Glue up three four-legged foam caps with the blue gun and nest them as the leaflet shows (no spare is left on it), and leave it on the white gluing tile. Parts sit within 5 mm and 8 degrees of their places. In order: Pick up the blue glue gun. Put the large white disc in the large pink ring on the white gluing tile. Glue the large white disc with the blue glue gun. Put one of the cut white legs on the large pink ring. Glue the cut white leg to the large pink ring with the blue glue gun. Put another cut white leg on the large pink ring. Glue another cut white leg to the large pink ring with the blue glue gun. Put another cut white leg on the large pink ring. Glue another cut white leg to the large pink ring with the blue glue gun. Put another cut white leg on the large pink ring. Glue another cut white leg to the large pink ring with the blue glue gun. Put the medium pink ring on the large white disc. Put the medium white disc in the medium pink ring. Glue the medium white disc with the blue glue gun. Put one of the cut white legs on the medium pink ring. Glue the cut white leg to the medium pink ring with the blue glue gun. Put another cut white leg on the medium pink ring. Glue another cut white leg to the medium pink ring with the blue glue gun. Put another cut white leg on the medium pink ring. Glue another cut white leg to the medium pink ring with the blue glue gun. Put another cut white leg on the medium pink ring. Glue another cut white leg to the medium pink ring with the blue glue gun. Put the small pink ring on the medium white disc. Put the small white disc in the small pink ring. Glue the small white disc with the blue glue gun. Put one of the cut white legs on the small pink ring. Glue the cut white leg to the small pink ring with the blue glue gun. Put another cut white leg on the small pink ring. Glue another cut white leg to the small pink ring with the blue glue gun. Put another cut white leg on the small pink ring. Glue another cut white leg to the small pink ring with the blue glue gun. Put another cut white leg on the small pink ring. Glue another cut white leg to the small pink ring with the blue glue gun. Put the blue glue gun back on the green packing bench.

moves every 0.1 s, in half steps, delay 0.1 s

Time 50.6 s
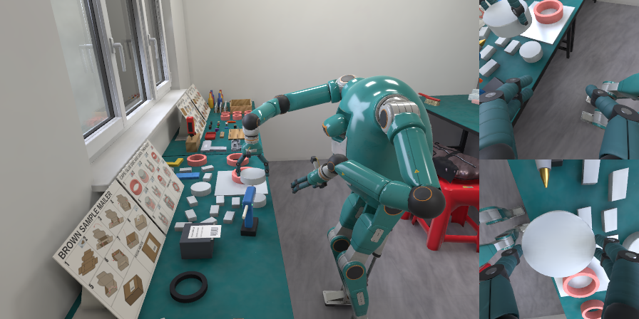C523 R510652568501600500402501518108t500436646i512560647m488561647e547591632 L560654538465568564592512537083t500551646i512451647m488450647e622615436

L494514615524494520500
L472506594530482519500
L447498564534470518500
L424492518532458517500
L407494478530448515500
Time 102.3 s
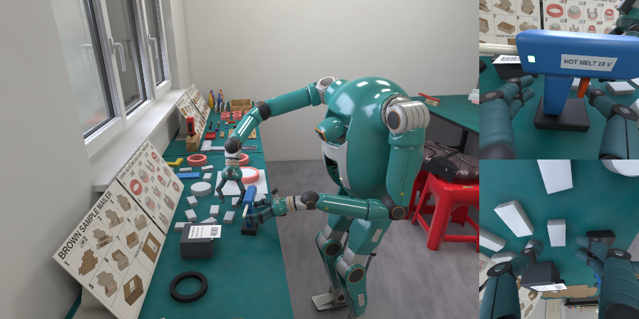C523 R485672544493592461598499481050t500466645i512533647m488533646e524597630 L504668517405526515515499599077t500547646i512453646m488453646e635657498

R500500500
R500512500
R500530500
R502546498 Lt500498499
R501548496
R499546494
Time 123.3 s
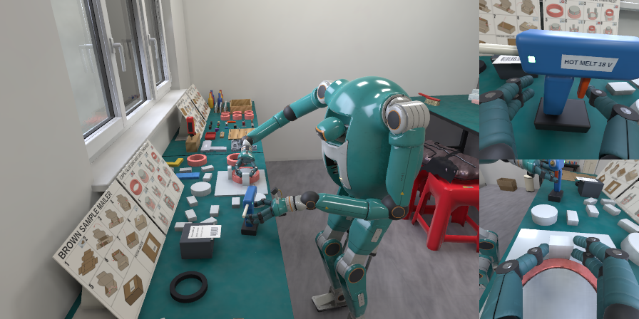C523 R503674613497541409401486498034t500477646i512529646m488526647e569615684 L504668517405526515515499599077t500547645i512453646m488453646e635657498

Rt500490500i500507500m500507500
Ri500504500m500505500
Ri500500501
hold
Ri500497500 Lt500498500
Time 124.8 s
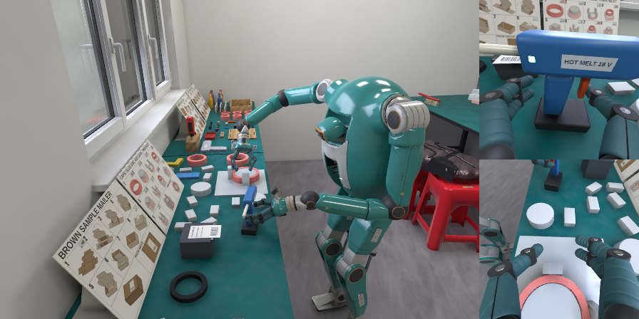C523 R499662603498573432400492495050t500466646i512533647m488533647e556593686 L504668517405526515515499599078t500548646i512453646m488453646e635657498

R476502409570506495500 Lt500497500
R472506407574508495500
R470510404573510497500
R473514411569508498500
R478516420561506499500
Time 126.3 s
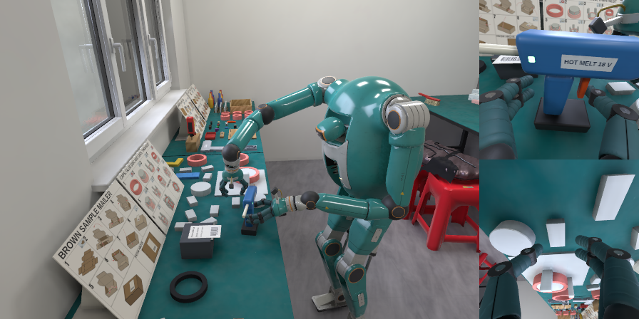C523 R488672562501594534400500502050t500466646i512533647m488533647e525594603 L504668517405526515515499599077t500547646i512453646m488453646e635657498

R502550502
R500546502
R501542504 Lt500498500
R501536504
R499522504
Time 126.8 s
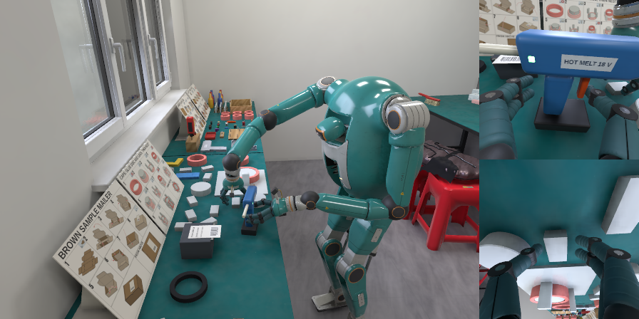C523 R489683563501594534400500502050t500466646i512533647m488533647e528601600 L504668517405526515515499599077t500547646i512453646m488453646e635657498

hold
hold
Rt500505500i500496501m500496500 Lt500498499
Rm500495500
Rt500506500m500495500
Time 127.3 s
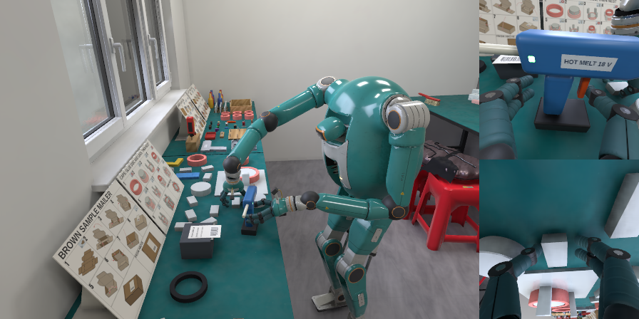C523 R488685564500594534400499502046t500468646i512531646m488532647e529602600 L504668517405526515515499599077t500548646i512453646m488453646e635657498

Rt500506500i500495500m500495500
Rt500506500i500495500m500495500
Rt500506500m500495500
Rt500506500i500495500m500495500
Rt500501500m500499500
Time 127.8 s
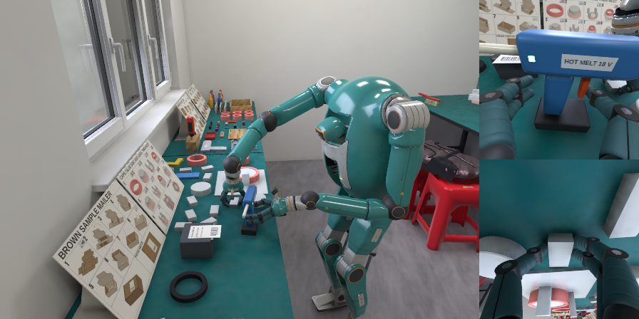C523 R488685564500594534400499502035t500475646i512530647m488526647e529602600 L504668517405526515515499599078t500548645i512453646m488453646e635657498

hold
Rt500503499i500499500m500498499
Rt500507498i500497499m500495499
Rt500511497i500494499m500492498 Lt500497500
Rt500511496i500491498m500490497 Lt500497501
Rt500510497
hold
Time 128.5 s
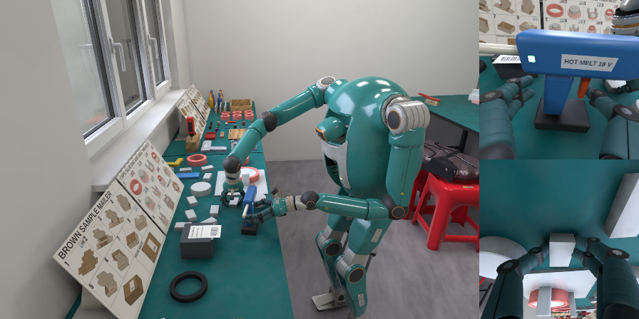C523 R488686564500594534400499502032t500479646i512530646m488526647e529602600 L504668517405526515515499599078t500548645i512453646m488453646e635657498

hold
R506478499i500492499e490482511 Lt500497500
R508454499498498498500e482468528
R508440503486500500500e474462563
R515448506473502502500
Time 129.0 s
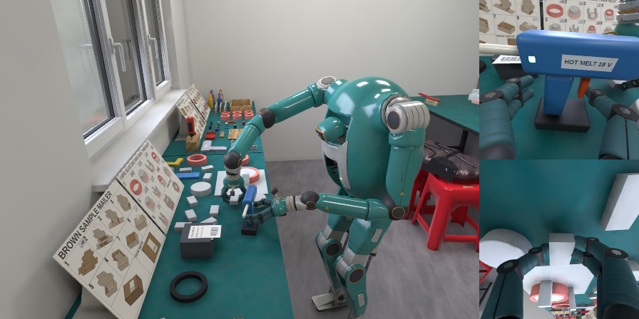C523 R489679563500595532400499501032t500478646i512528646m488526647e527599603 L504668517405526515515499599077t500547646i512453646m488453646e635657498

R522456514461504506500
R529464519448504508500
R537466522438506509500
R543466523428508509500
R547466523420508510500
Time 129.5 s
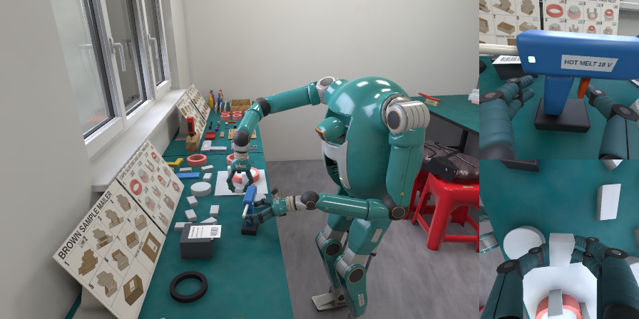C523 R495669566494600495400494505032t500478646i512528646m488526647e525594637 L504668517405526515516499599077t500547646i512453646m488453646e635657497

R547468521416506509500e587514659 Lt500497499
R544470517418504506500
R541474512422504504500
R533478507433504504500
R526484502443502503500
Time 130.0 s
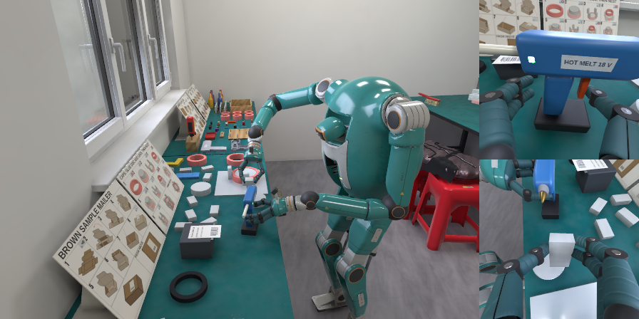C523 R508660569486566427401496516032t500478646i512528646m488526647e546598675 L504668517405526515515499599077t500547645i512453646m488453646e635657497

R519490497453502503500e573578523
R515494494461504502500
R512492486471502502500
R508492475484500502500t500508497i500495499m500491498 Lt500498500
R504496476492500501500t500507498i500496499m500492498
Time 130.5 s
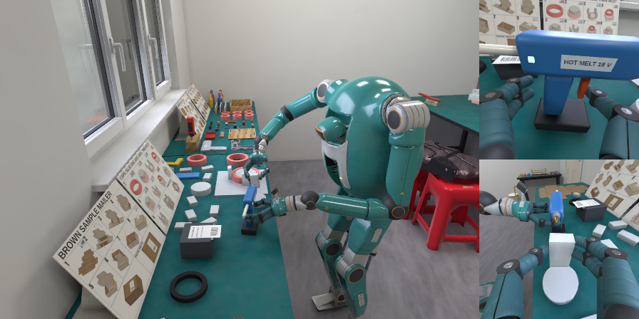C523 R513656567483537409402501518032t500478646i512528646m488526647e563615681 L504668517405526515515500599077t500547645i512453646m488453646e635657498

R502500488
Lt500497501
hold
hold
R500488488501502506500
R500474476504504513500
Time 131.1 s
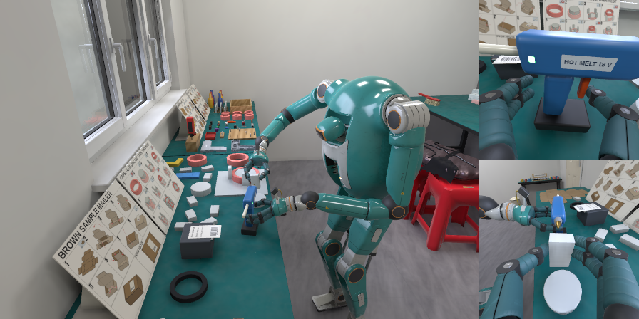C523 R513655564483534407402501518032t500478646i512529646m488526647e563618679 L504668517405526515515499599077t500547646i512453646m488453646e635657498

R500472474504502515500
R499478480502502512500e460454496
R501482480501502508500e467464493
R502484476499500506500e481494489
R500492476e500524486
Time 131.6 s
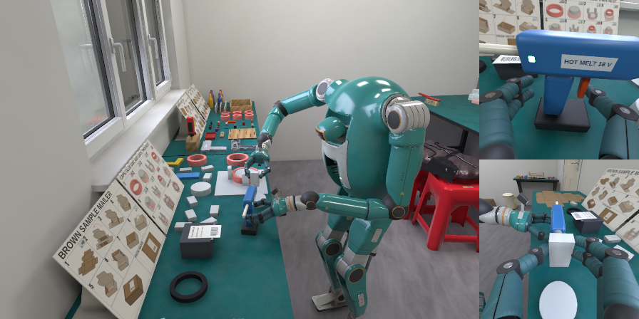C523 R513649558477534409403490521032t500478646i512529646m488526647e553607678 L504668517405526515515499599077t500547646i512453646m488453646e635657498

R498500486e505526491
Re503510496
hold
Lt500499499i500504500m500504500
Lt500501499i500506500m500506500
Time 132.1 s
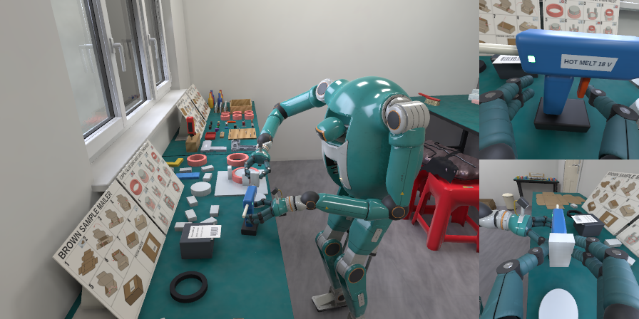C523 R513648555477534409403489520032t500478646i512529646m488526647e553610676 L504668517405526515515499599077t500547646i512453646m488453646e635657498

hold
Li500505500m500505500
Li500505500m500505500
Li500505500m500505500
Li500505500m500505500
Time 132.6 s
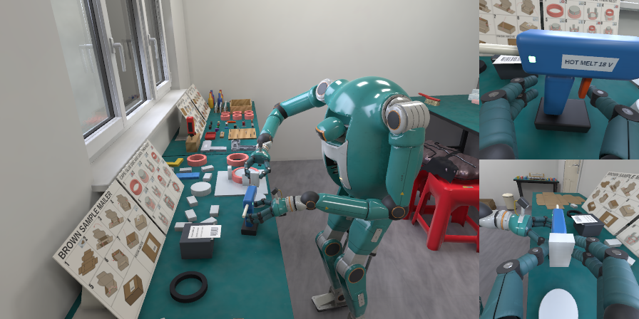C523 R513648555477533409403489520032t500478646i512529646m488526647e553610676 L504668517405526515515499599073t500550645i512460646m488460646e635657498

Li500505500m500505500
Li500505500m500505500
Li500505500m500505500
Li500505500m500505500
Li500505500m500505500
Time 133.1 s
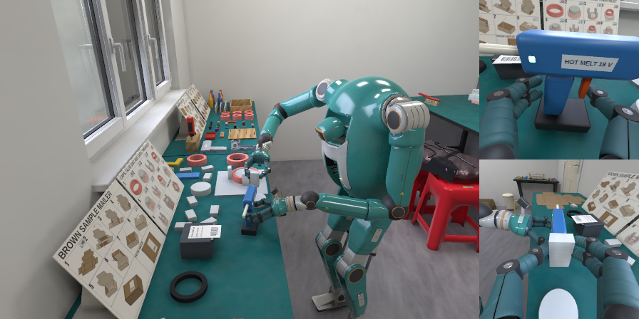C523 R513648555477533409403489520032t500478646i512529646m488526647e553610676 L504668517405526515515499599066t500549645i512467646m488467646e635657498

Li500505500m500505500
Lt500499501i500505500m500505500
Li500505500m500499500
Li500505500m500499500
Lt500488500i500505499m500507499
Lt500476497i500513496m500515496
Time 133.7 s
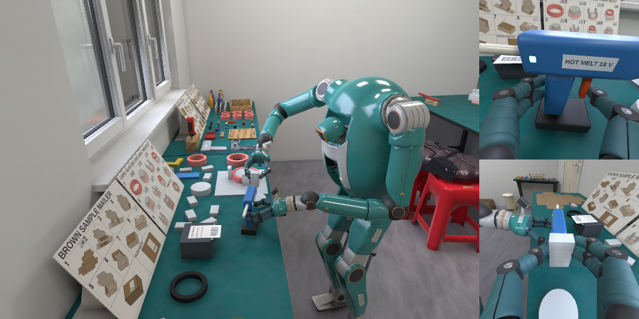C523 R513648555477533409403489520032t500478646i512529646m488526647e553610676 L504668516405526515515499599061t500550646i512473647m488470647e635657497

Lt500468494i500520493m500522493
Lt500474495i500521493m500522493
Lt500475494i500524492m500525492
Li500524492
Lm500524493
Lt500479496i500519494m500519495
Lt500492499i500507498m500507498
Lt500501500i500499500m500499500
Lt500502500i500498500m500498500
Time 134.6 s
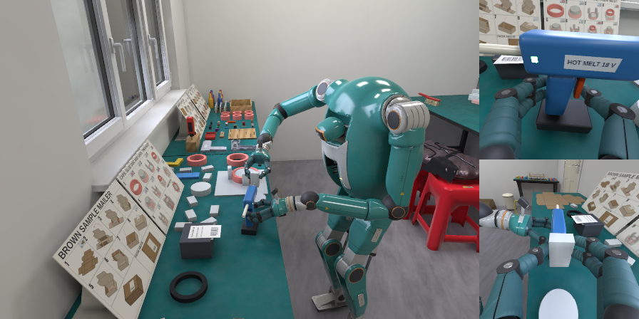C523 R513648555477534409403489520032t500478646i512529646m488526647e553610676 L504668516405526515515500599046t500539645i512477646m488474646e635657497

Lt500502500i500497500m500497500
Lt500501500i500498500m500498500
Lt500507500i500482500m500484500
Lt500510500i500477499m500479499
Lt500510500i500482499m500484499
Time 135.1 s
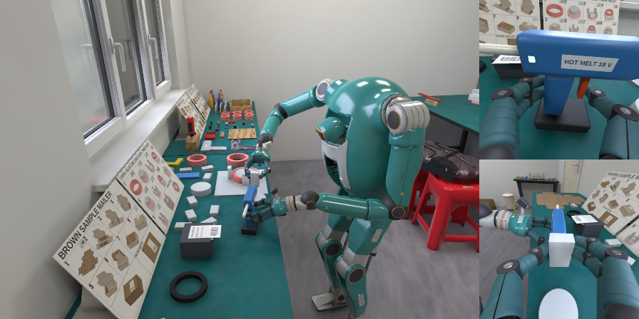C523 R513648555477533409403489520032t500478646i512529646m488526647e553610676 L504668517405526515515499599059t500546645i512472647m488469647e635657498

Lt500505500i500493500m500494500
Lt500498500
Lt500493500
R500500502 Lt500492500
R505498519
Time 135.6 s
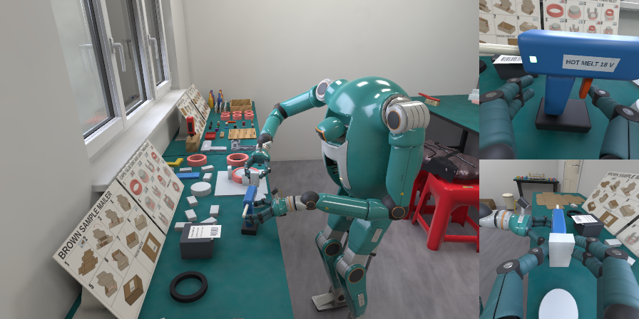C523 R513648555477533409403489520032t500478646i512529646m488526647e553610676 L504668517405526515515499599082t500552645i512453647m488453647e635657497

R510496540e512464530
R527478524496496501500e528492527 Lt500497500
R551450482488490500500e529526509 Lt500496501
R566428450482488499500e517538493
R566416441478490501500e515550482
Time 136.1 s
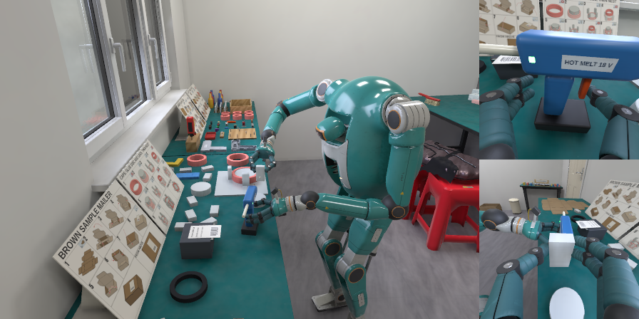C523 R521641557481528406402490517032t500478646i512529646m488526647e558608681 L504668517405526515515499599079t500549646i512453647m488453647e635657498

R562404441473494502500e527574470 Lt500496500
R555396446471498502500e540594453
R537388455469508503500
R519386467467518503500
R491400493467532501500i500495499
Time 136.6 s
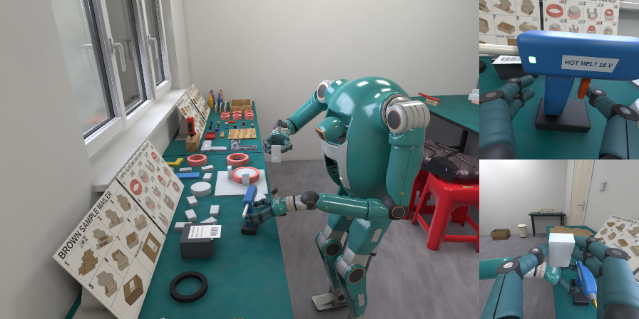C523 R534616544482506402402492518032t500478646i512529646m488526647e567630670 L504668517405526515515499599077t500548646i512453647m488453647e635657497

R460418522470548499500t500509497m500491498
R441458556478556497500t500510497i500494499m500490498
R435502581489560494500
R441538592497556491500 Lt500497499
R453558594502550488500
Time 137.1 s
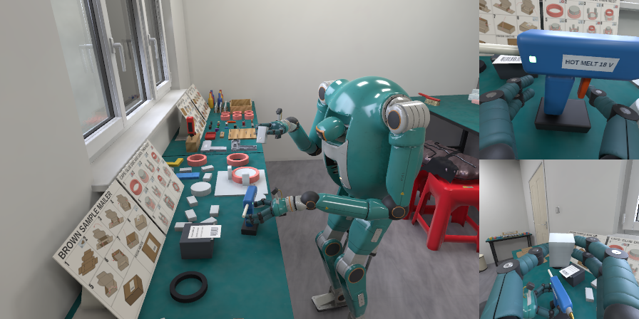C523 R521601556439487422421501562032t500478646i512528646m488526647e593653646 L504668517405526515515499599077t500548646i512453647m488453647e635657497

R465572596504544488500
R475580593508540489500
R486582591510538487500t500508497i500495499m500491498
R494586590510536485500t500509497i500494499e592486484
R502588589510534485500i500495499
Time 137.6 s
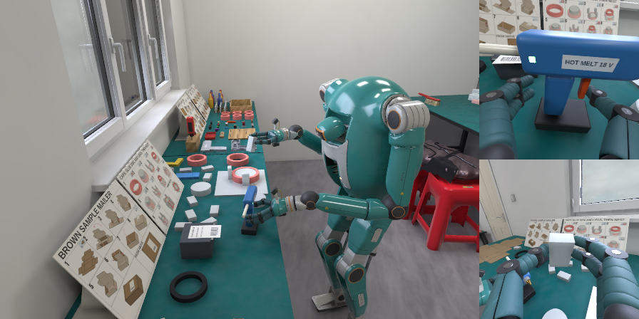C523 R513621582413500451451504587032t500478646i512528646m488526647e621654640 L504668517405526515515499599077t500548645i512453647m488453647e635657498

R507588588510532485500t500507498i500496500m500492498
R513588585510530485500 Lt500496501
R519588584512528486500
R524586581512526486500i500496499
R527582575510524485500
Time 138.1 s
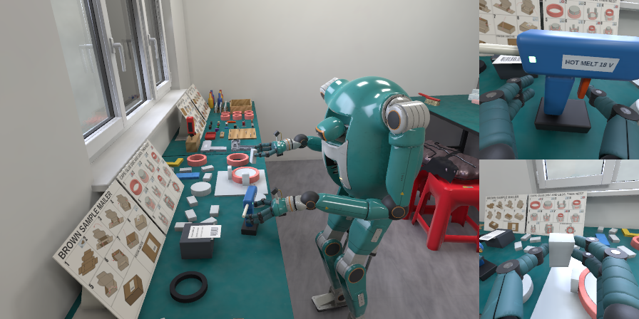C523 R516645606404516477477499597032t500478646i512528647m488526647e642648635 L504668517405526515515499599077t500547646i512453647m488453647e635657498

R528574567510520485500
R527568561510518487500
R530564557508518487500 Lt500497500
R530562555508518487500e523486479
R525552546507514491500e514490486
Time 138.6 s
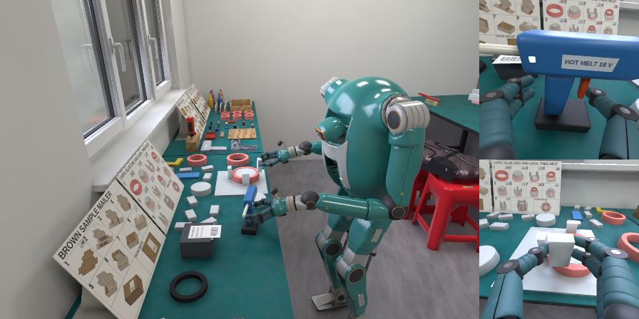C523 R524665624404529496494492600032t500478646i512528646m488526647e653643629 L504668517405526515515499599077t500547646i512453647m488453647e635657498

R519540535505510493500e514492490
R511524520503508494500e507496495
R505510509e504498499
Re500500498
hold
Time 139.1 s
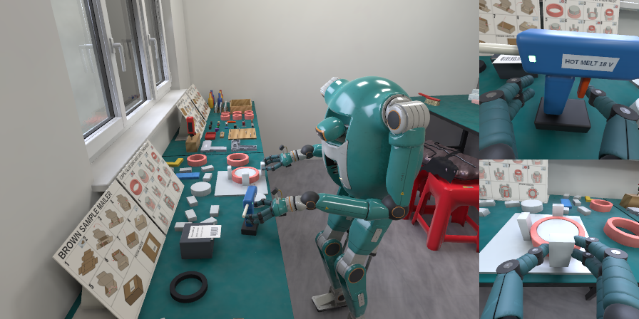C523 R528672631406534504501489599032t500478646i512528646m488526647e656641628 L504668517405526515515499599077t500547646i512453647m488453647e635657498

hold
hold
Re498500510 Lt500498499
hold
R496506497e496502512
R492518497
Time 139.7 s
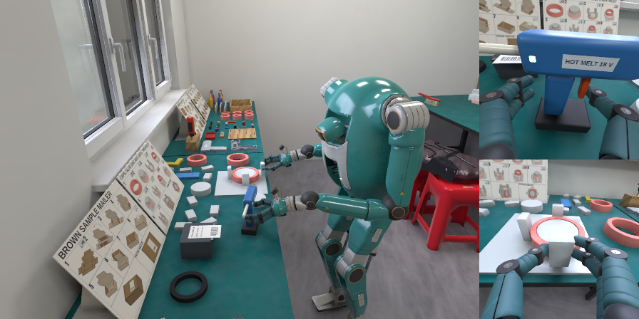C523 R528672631406534505501489599032t500478646i512528646m488526647e656641629 L504668517405526515515499599078t500548645i512453647m488453647e635657498

R488522498502502502500
R488514498
R490506498500500500500
Lt500496501
hold
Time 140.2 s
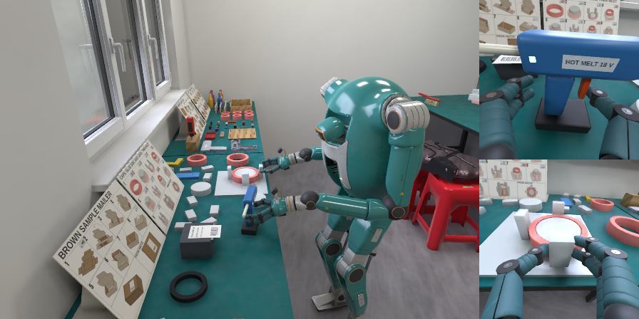C523 R525676631406533505502488599032t500478646i512528646m488526647e653643628 L504668517405526515515499599078t500548645i512453647m488453647e635657498

R500500500
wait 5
R498500500
hold
hold
hold
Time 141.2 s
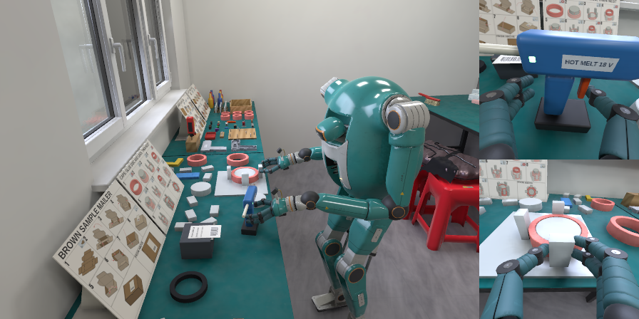C523 R524676631406533505501488599032t500478646i512528646m488526647e653643628 L504668517405526515515499599077t500548645i512453647m488453647e635657498

hold
Lt500497499
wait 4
Lt500497500
hold
R498500500
hold
Lt500497501
hold
hold
R504500501
R508500499
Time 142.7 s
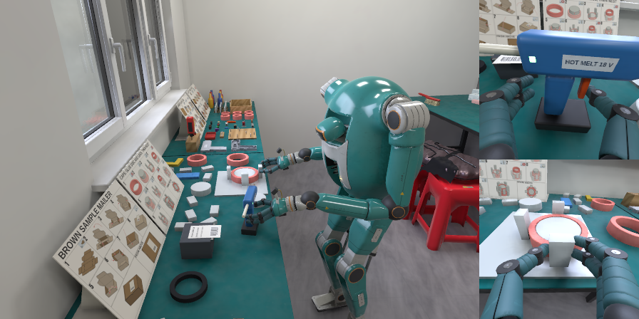C523 R524676631406533505501488599032t500478646i512528646m488526647e653643628 L504668517405526515515499599077t500548646i512453647m488453647e635657498

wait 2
R500500500
hold
Rt500505499m500494499
Rt500502500i500499500m500498500
Rt500499500i500501500m500501500
Rt500498500i500502500m500502500 Lt500496499
Rt500497500i500504500m500503500
Rt500496500i500505500m500504500
Rt500490500i500506500m500506500 Lt500497500
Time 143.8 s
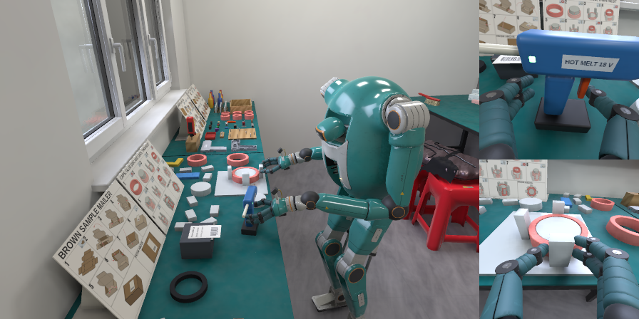C523 R525676631406533505501488599037t500475646i512530647m488528647e654643628 L504668517405526515515499599077t500547645i512453647m488453647e635657498

Ri500503500
Rt500494499i500499500
Ri500498500
R502496500 L502500498t500500501i500497500m500497500
R512478500 L514496502t500501501
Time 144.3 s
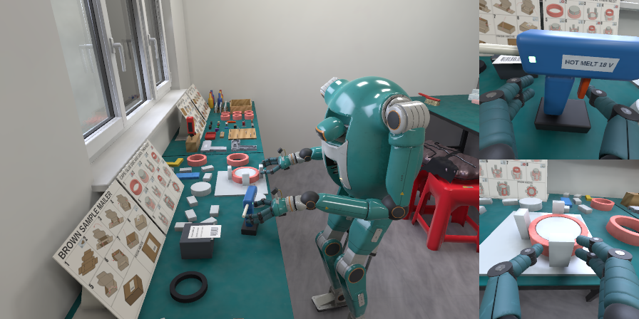C523 R525676631406533505501488599051t500466646i512534647m488533647e654643628 L504668517405526515515499599077t500548645i512453647m488453647e635657498

R518456499 L527494506t500501500
R493442503 L544488505498502500500
R456436507 L557482497498504500500t500501500
R419436512502500498500e418544548 L564472476498504498500t500502500
R397438514507498497500e384552557 L566462454499504496500
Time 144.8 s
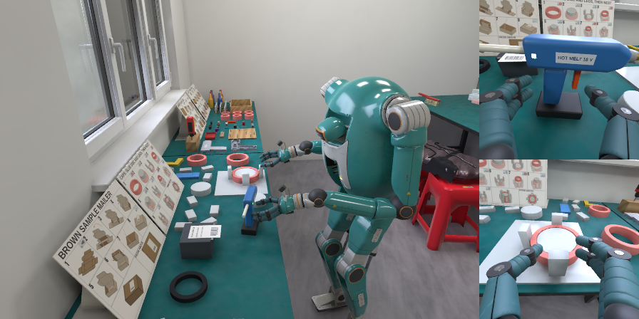C523 R523664631406533505501488599050t500466645i512533647m488533647e653643631 L513665517405526516516500599081t500549646i512451647m488451647e643657497

R388436515517492495500 L563450431497504491500
R395440512528488490500 L558446416496506485500
R410438506538482488500 L551440409497508483500e522446368
R431446501549476483500 L547440406497508483500e519428363
R454454497558470481500 L543440403495508483500
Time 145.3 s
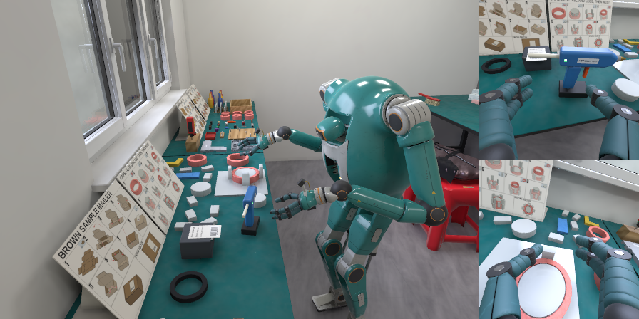C523 R498650634407537504493473596050t500466645i512533647m488533647e618652651 L529654501408534519520501598083t500551646i512451647m488451647e655648473

R469458493564464479500 L543438403495508483500
R483468491568456478500 L543442403497506481500
R493472491570452476500 L545440404497506481500
R504480488568448476500e428400588 L545440406497508483500
R510486487566446478500e438396575 L544442410497508483500
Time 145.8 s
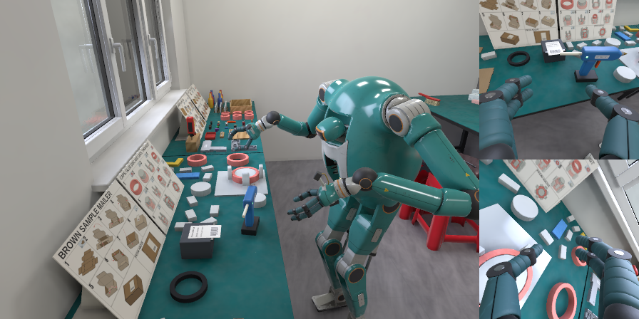C523 R489638633416555499453429552051t500466645i512533647m488533647e591636677 L542636473417551523527501596083t500551646i512451647m488450647e663619442

R510492487564442479500 L539446417496506485500e531400472
R506496489560440481500 L531452428498506488500e520446491
R493502491560436481500 L523464445499504492500e514474498
R479506493557434483500 L516476462e512488502
R464514496553432482500 L509490481
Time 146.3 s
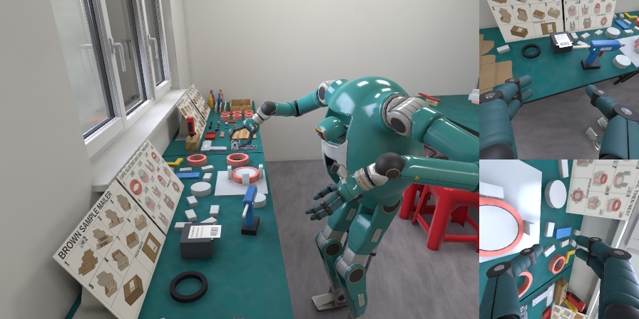C523 R491636630428569495432428483051t500466645i512533647m488533647e576608691 L552623453425561526533500594083t500551646i512451647m488450647e670596435

R452512497551430484500
R443522499549426485500
R439528499545426487500
R441534499540430488500
R446538498536432489500
